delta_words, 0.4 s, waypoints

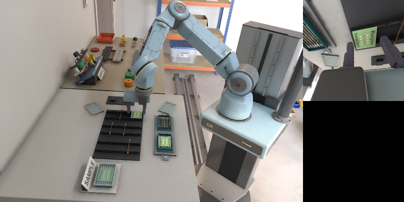R -7 598 845, -1 100 0, -100 -1 3, 52. Camera 639, 3 54 84, 100 -5 0

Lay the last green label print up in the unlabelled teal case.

R down 10 tipaway 0
